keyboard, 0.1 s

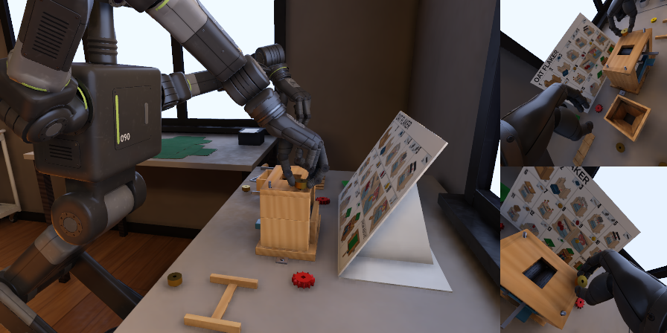R 96 210 625, 0 100 0, 100 0 -10, 18, tips 15 30 124, 24 62 126, 6 64 125, -10 43 56, -22 42 51. L 120 155 958, 0 100 0, -68 0 73, 26, tips 15 -26 124, 24 -67 125, 6 -67 125, -10 -40 66, -22 -39 59. Base. Camera 377, -1 28 96, 100 2 0

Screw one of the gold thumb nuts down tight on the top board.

R> e12 x15
